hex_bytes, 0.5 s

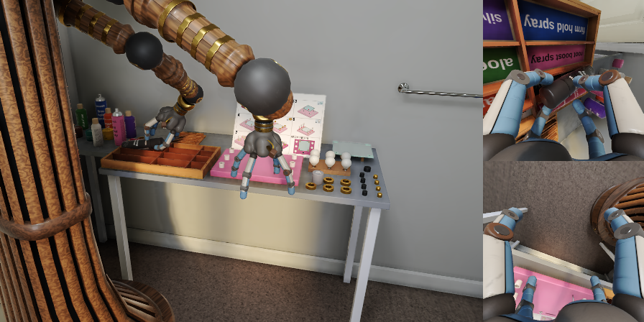R 75 558 1108, 0 100 0, -84 0 55, 195, tips 0 -110 179, 109 0 179, 0 109 179, -109 0 179. L -367 574 1530, -63 76 14, -68 -46 -57, 62, tips 0 39 177, 42 2 178, -1 -43 178, -40 1 178. Base. Camera 653, 1 40 92, 100 -2 0

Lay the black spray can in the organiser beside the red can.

80080080080080080000080080080080080080080080080080080080080080080080080080098A8008288118007F780F80C80080D7EF802804800800800
